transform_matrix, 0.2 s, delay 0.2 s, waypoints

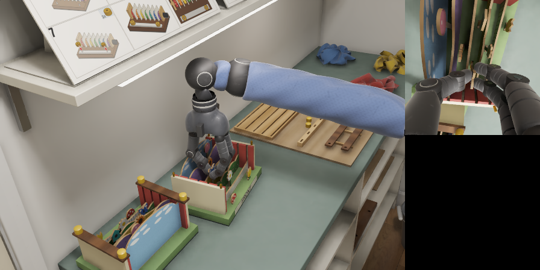R 823 -697 928, -2 5 -100, -84 53 4, 0, tips 0 -11 176, 15 12 178, -15 10 178. Base. Camera 970 212 1595, -12 -84 -52, -98 19 -7
matrix: -0.535 -0.845 -0.015 0.823 -0.844 0.534 0.048 -0.697 -0.033 0.039 -0.999 0.928; gripper: 0.000; thumb: 0.000 -0.011 0.176; index: 0.015 0.012 0.178; middle: -0.015 0.010 0.178
base: 0.000 0.000 0.000

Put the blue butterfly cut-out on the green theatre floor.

matrix: -0.535 -0.845 -0.016 0.823 -0.844 0.534 0.048 -0.697 -0.032 0.040 -0.999 0.922; thumb: 0.000 -0.006 0.174; index: 0.015 0.007 0.177; middle: -0.015 0.005 0.176
base: 0.000 0.000 0.001
